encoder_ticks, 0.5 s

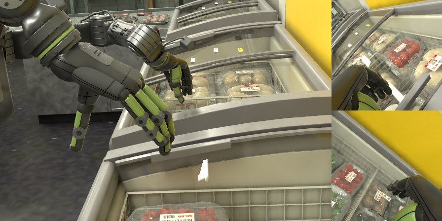R joints 96 75 -61 99 -98 89 -157, 471 -413 511, 0 0 -100, 100 0 0, 96, tips 15 -12 123, 21 106 124, 4 106 125, -13 107 122, -28 104 102. L joints 87 42 -86 106 48 -115 127, 524 268 349, 19 7 -98, -32 -94 -13, 32, tips 15 -24 124, 21 -70 125, 4 -71 125, -12 -71 122, -27 -73 109. Torso joints 352. Camera 587 -985 758, -9 94 -34, 100 7 -7
3135,2898,1352,3177,930,3066,256,96,15,-12,123,21,106,124,4,106,125,-13,107,122,-28,104,102,3037,2525,1070,3249,2594,735,3489,32,15,-24,124,21,-70,125,4,-71,125,-12,-71,122,-27,-73,109,352

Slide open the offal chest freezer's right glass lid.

3134,2898,1351,3177,930,3065,257,96,15,-12,123,21,106,124,4,106,125,-13,107,122,-28,104,102,3067,2540,971,3254,2612,804,3540,32,15,-23,124,21,-70,125,4,-71,125,-13,-71,122,-27,-73,109,352
